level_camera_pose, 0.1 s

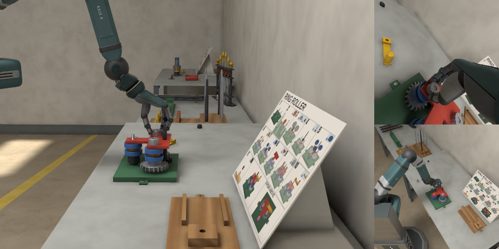R -96 321 1272, 6 100 -5, 97 -5 22, 22, tips 9 24 124, 24 60 126, 6 63 125. Base. Camera 437, 0 23 97, 100 -1 0
R476580568506600495597495522022t500500500i500500500m500500500 B500500500

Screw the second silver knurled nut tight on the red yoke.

R476581567504600504600496508007t510522494i497486495m500488496
